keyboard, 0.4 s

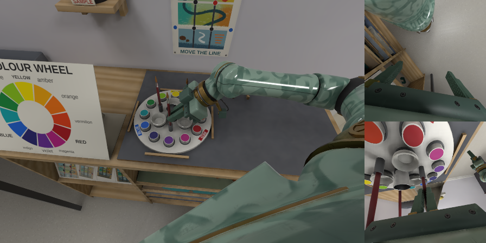R -33 423 315, -72 70 -2, 3 -1 -100, 8. L -314 722 -79, -3 100 9, -77 4 -63, 110. Base. Head -30 55. Camera 1347, 0 82 57, 100 0 0

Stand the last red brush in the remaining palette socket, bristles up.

R> f15 x8
